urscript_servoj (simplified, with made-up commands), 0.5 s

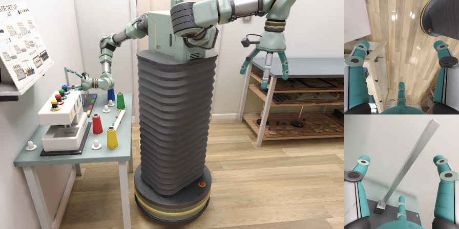R joints 29 66 -90 105 -7 -116 -98, 433 -526 154, 81 -59 2, -59 -81 -1, 142, tips 0 -81 147, 70 41 147, -70 41 147. L joints 107 24 65 110 24 127 86, 163 586 443, 0 0 -100, 0 -100 0, 142, tips 0 82 147, 71 -41 147, -71 -41 147. Torso joints 405. Base. Camera 930 957 698, -61 -65 -46, -74 67 3
right: servoj([0.5145, 1.1540, -1.5779, 1.8333, -0.1248, -2.0255, -1.7043])
right: rq_move(0)
right: set_thumb([0.000, -0.081, 0.147])
right: set_index([0.070, 0.041, 0.147])
right: set_middle([-0.070, 0.041, 0.147])
left: servoj([1.8619, 0.4166, 1.1269, 1.9184, 0.4180, 2.2151, 1.4945])
left: rq_move(0)
left: set_thumb([0.000, 0.082, 0.147])
left: set_index([0.071, -0.041, 0.147])
left: set_middle([-0.071, -0.041, 0.147])
set_torso([0.405])
set_base([0.000, 0.000, 0.0000])

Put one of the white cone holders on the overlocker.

right: rq_move(36)
right: set_thumb([0.000, -0.068, 0.146])
right: set_index([0.061, 0.035, 0.147])
right: set_middle([-0.060, 0.034, 0.146])
set_base([0.000, 0.000, -0.0001])
